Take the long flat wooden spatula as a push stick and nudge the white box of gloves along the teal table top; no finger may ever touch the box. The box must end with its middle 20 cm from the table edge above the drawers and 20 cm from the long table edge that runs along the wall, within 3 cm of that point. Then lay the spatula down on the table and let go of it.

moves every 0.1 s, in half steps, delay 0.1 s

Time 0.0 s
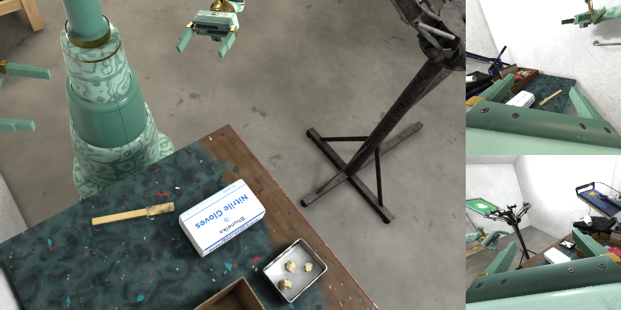C559 R426649365600507501501496400110e334640426 L496684435463507407414534537110e469647531

hold
R500504506502502502500 L492492490504504498500
R502510516504506504500 L480480474510508496500
R504516526506510506500 L466466456516514492500
R504524534510512510500 L456456442520520488500
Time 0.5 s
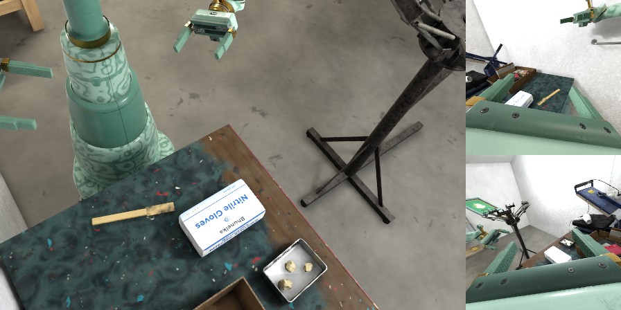C559 R426651368599510497497498400110e333641430 L492680429458515411417533545110e470647531

R502526538512514510500 L452452436522522488500e540500476
R502526538512514510500 L452450436524522488500e546500462
R504526538510514510500 L452450436524522488500e552498448
R504526538510514512500 L452450436524522488500e556496434
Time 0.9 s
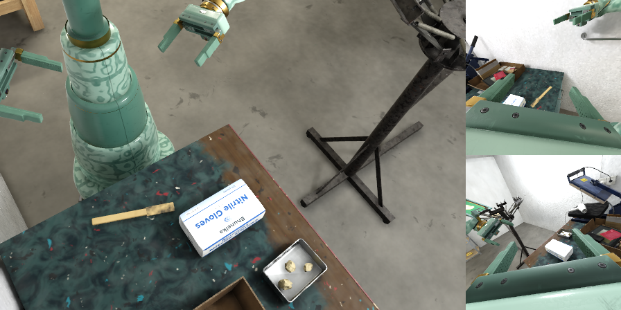C559 R427657376597518488486506401110e330641440 L482669415446534423429531563110e480647524

R504526540512514512500 L454450436522522488500e556490418
R502526540512514510500 L454450436522524488460e552484406
R502526538510514510500 L454450438524524488460e548476394
R502526538510514510500 L454450438524522486460
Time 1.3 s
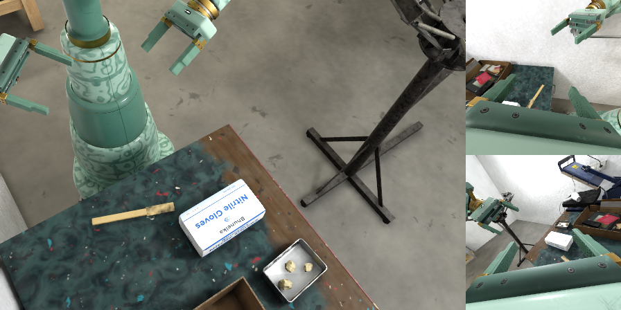C559 R427663385594528479475512404110e330640451 L472659401438552441444524579074e492644504

R502526540512514510500 L454450438524522488468
R502526540512514510500 L454450438524522488500
R502526540510514512500 L454448438524522488500
R502526538510514512500 L456448438522522488500
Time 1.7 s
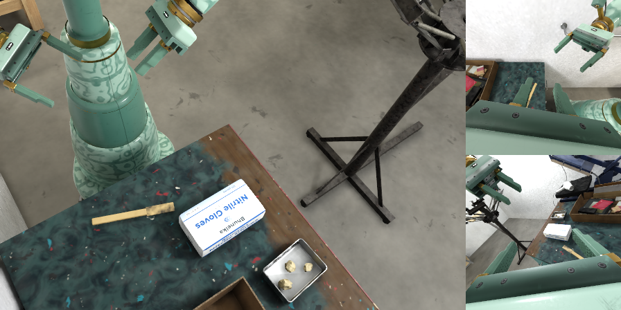C559 R427668393588537472463517409110e332639463 L462648387436566462459512591042e498632478

R502524534510514510500 L460452444520520488500e484422390
R502520530508510508500 L466458454518518490500e476428408
R500514524506508506500 L474468466514514492500
R500510518506506504500 L482478476508508494500
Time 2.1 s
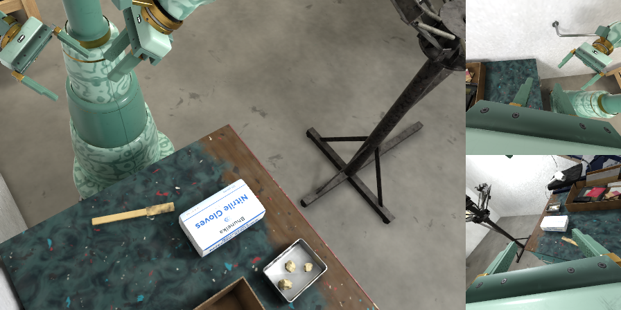C559 R428673399583545467454520413110e337638473 L455639377437575481473501596042e494616457

R502504512 L490486486504504496500
R502502506
hold
L500498500
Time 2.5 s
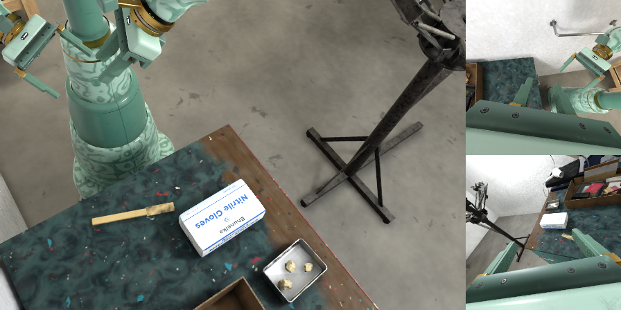C559 R428674401582546466453521414110e338637475 L454638375438577484475500597042e493613454

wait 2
L500500500
R500504500 L500504500
R500510500e502508502 L500510500e504506500
R500516500e500518500 L500516500e510512500
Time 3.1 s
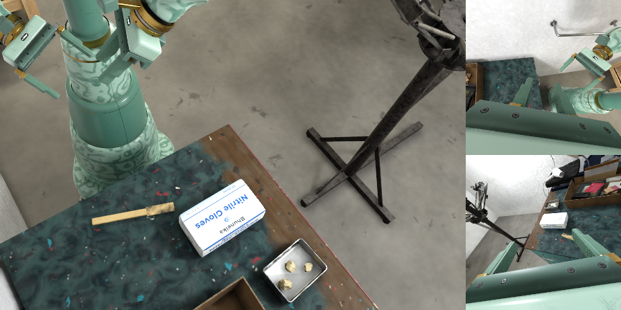C559 R428675401582546466453521414110e338638475 L454639375438577483474500597042e493613454

R498522500e496524498 L502522502e510518500
R500528502e494530498 L500528502e508526500
R500534502e494536498 L498534500e508532500
R500540500e496540496 L498540500e508536500
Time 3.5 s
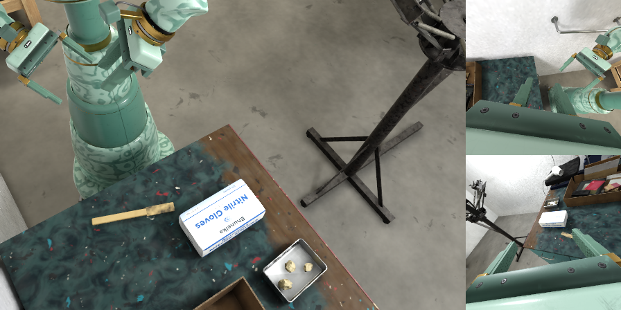C559 R428682401582546466453521414110e337644474 L454646375438577483474500597042e495619454

R500546500e496540496 L500546500e506538500
R500552500e496540494 L502552500e506540502
R500546500e496540496 L500546502e506538500
R500540500e496540498 L500540502e506538500
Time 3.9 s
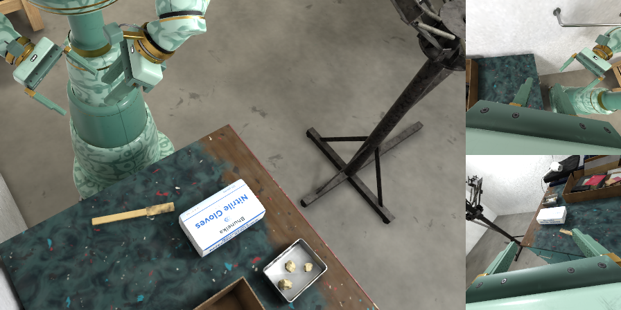C559 R428693401582546466453521414110e337653473 L454656375438577483474500597042e497627455

R500538502e498540498 L500538500e504538498
R498540502e498540500 L500540500e504538498
R498540500e498540498 L498540502e504538498
R500540500e498540498 L498540502e504540500
